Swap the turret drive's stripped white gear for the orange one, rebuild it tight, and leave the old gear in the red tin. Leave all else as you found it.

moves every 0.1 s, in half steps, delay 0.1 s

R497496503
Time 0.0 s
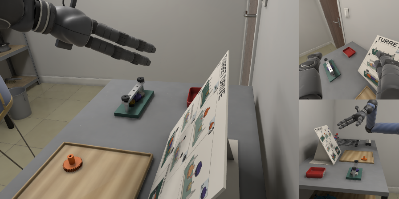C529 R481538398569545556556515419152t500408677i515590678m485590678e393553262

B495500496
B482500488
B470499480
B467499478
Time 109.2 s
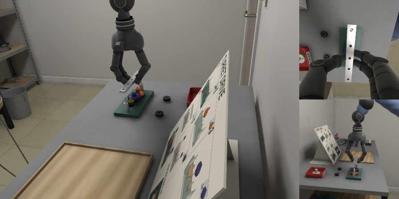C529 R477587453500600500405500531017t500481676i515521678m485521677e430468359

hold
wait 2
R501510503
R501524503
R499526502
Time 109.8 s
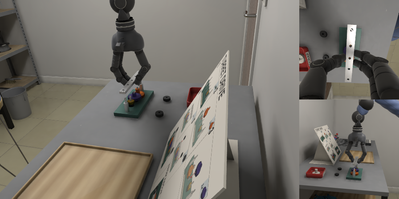C529 R477589453500600500405500531017t500481676i515521678m485521677e431470359

R499520502
R497514503
R497512503
hold
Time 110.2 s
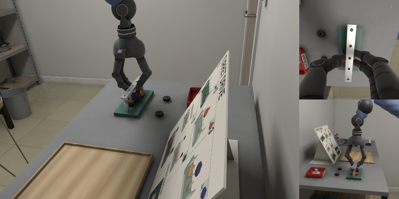C529 R477593453500600500405500531017t500481676i515521678m485521677e432472359

hold
hold
R497506501
R497514501
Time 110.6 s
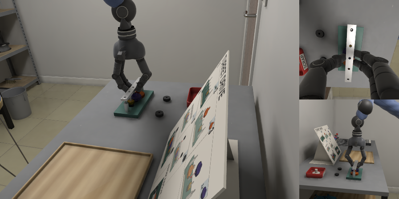C529 R477595453500600500405500531017t500481676i515520678m485521677e433473359

R499518502
R499512502
hold
R497500503
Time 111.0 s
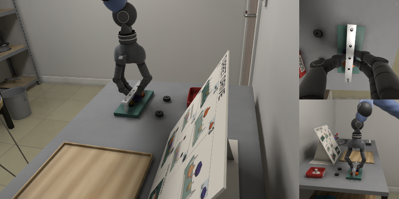C529 R477598453500600500405500531017t500481676i515520677m485520677e434474359

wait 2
Rt500508497i500494498m500494498
Rt500503499i500498499m500498499
Rt500499500i500501500m500501500
Rt500498500i500502500m500502500
Rt500497500i500503500m500503500
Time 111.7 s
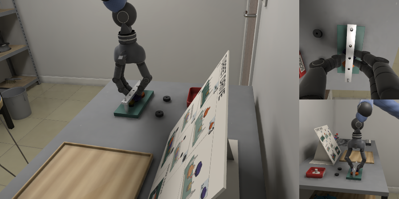C529 R477598453500600500405500531020t500479676i515522677m485522677e434475359

Rt500496500i500504500m500504500
Rt500494500i500504500m500504500
hold
R497490501m500502501e499494504
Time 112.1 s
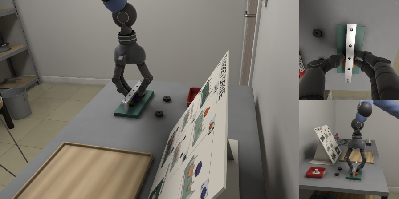C529 R477598453500600500405500531030t500473676i515526677m485526677e434475359

R497472501i500501501e492484503
R499452502500496500500t500498501e487474501
R506434502500486500500
R516434502498470499500t500499500
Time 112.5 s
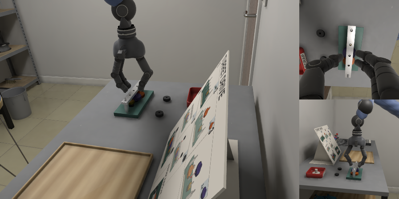C529 R477590453500600500404500527034t500471677i515527678m485527678e431469359

R537456504498444499500
R555486507500424500500e489472548
R574508508500414500500e494478562
R581516507500412500500e503490568
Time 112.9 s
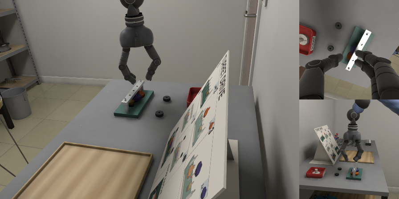C529 R488585454499600500402499478034t500471676i515527678m485527678e428462368

R582518505500414500500
R578520505501420498500
R559530504499438497500e523530539
R537538504499458497500e529544518
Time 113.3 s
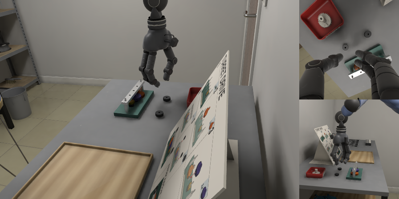C529 R504590455499600500428499430034t500471676i515527678m485527678e430464380

R516540502501478498500e530548499
R504528501e523540490
R497514501e518532488
Re514524493
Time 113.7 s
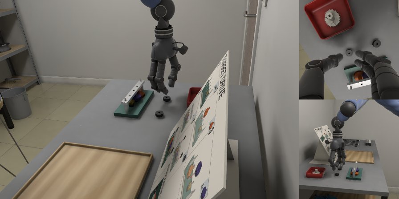C529 R507597455499600500436500423034t500471676i515527678m485527678e434471379

Re513522494
Re513522494
hold
R499498502
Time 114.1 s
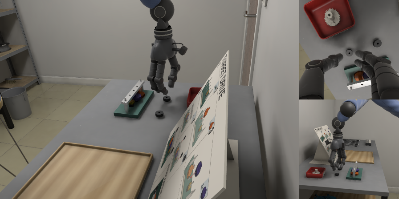C529 R507597455500600500436500424034t500471676i515527678m485527678e436474377

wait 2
R499512504
R500528504
R500538504
R499534504
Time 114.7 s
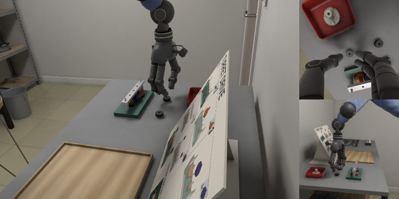C529 R507601456500600500435500424034t500471676i515527678m485527678e438477377

R497526503
R497518501t500504500i500495500m500496500
R497510501i500494500m500495500
Rt500504500i500494500m500495500
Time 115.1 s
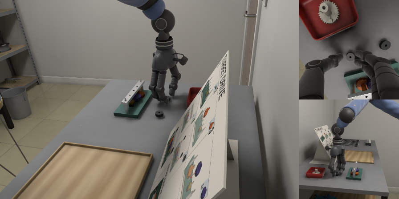C529 R507607456500600500435500424030t500473676i515525678m485526678e439480377

Rt500504500i500494500m500495500
Rt500504500i500494500m500495500
Rt500504500i500494500m500495500
Rt500500501i500494500m500494500
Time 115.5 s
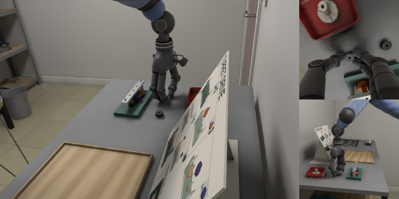C529 R507607456500600500435500424019t500477677i515518679m485520678e439480377

Rt500502499i500497499m500498499
Rt500507497i500495497m500496498
Rt500513495i500493496m500494497
Ri500492496m500492497
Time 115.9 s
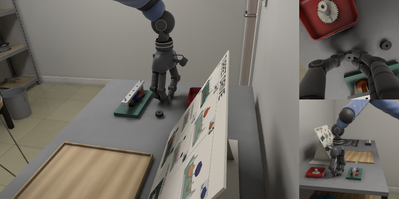C529 R507607456500600500435500424017t500478676i515516678m485518678e439480377

R497494501i500491497
R497476501
R497458503498492499500
R494444504498470499500
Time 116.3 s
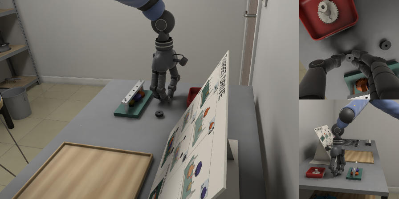C529 R507604456500600500436500423016t500479676i515517678m485518678e438477377

R486440507500448500500
R479444509499434502500e478462506
R474452511499426502500e483472504
R463458517499414502500e477464508
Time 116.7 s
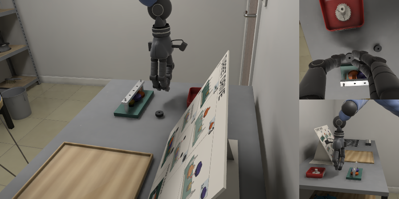C529 R504593457500600500470500405016t500479676i515517678m485518678e433468378

R450456523500404500500
R434460529499398502500
R427464531499398502500
R432470531499404502500e477468504
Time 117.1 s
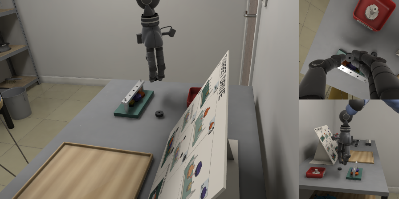C529 R493585462500600500538500407016t500479676i515517678m485518678e424456381

R438476525499416502500e484478498
R451494519501434503500
R464512515499452502500
R478524511500474500500
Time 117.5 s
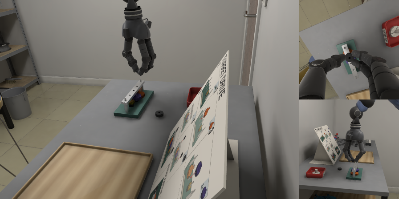C529 R481582466500600500581500442016t500479676i515517678m485518678e421451382

R491524507
R497514501
hold
hold
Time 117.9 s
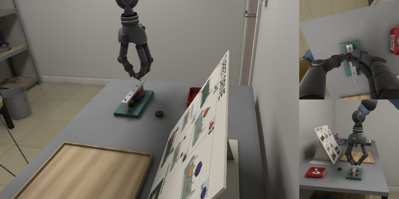C529 R480587467500600500585500448016t500479676i515517678m485518678e422453382

hold
hold
hold
R507500516
R512504529
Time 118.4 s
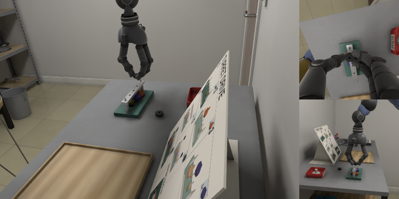C529 R480586467500600500585500448016t500479676i515517678m485518678e423453383

R512510529
R506516517
R502516505
R497512501
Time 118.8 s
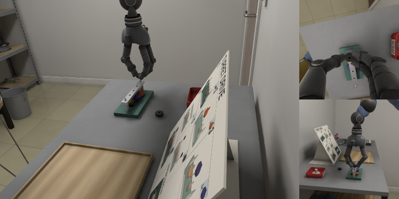C529 R482589472500600500585500448016t500479676i515517678m485518678e425456387

R497506501
hold
hold
hold
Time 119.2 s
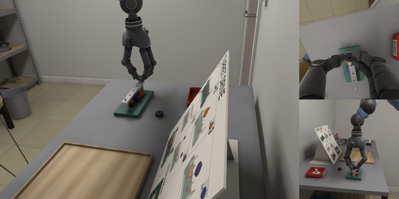C529 R482591471500600500585500448016t500479676i515517678m485518678e425456387

R497500503
R497504503500508500500
R499504504500544500500
R499500504500582500500
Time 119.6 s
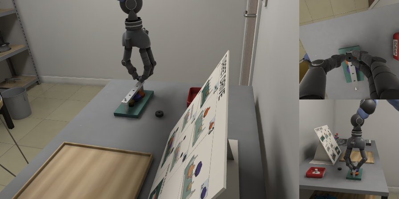C529 R482592471500600500582500443016t500480676i515517678m485518678e426458386

R499500502501604498500
R499500502501610498500
R497498503500608500500e525540480
R497500503502606501500
